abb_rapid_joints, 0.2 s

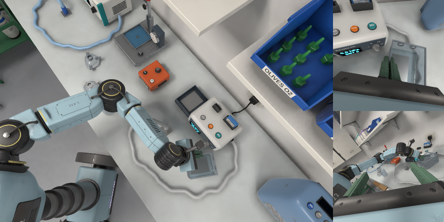R joints 49 34 -26 110 -63 62 -20, 420 -55 337, -3 100 -7, 96 0 -30, 110. L joints 70 43 -69 92 -140 78 63, 620 283 121, 62 17 -76, 28 -96 1, 3. Torso joints 307. Camera 469 190 939, 0 30 -95, 99 12 4
T_ROB_R: MoveAbsJ [48.5,33.8,-25.8,109.5,-63.2,62.3,-20.3], vmax, fine, tool0;
T_ROB_R: g_MoveTo 110.0;
T_ROB_L: MoveAbsJ [70.0,43.1,-68.8,92.4,-139.8,77.8,63.4], vmax, fine, tool0;
T_ROB_L: g_MoveTo 2.8;
Set_torso [306.8];

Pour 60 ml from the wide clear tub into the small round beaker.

T_ROB_R: MoveAbsJ [48.5,33.8,-25.8,109.6,-63.2,62.2,-20.2], vmax, fine, tool0;
T_ROB_L: MoveAbsJ [72.6,49.1,-65.9,98.5,-133.7,79.5,57.8], vmax, fine, tool0;
T_ROB_L: g_MoveTo 0.1;
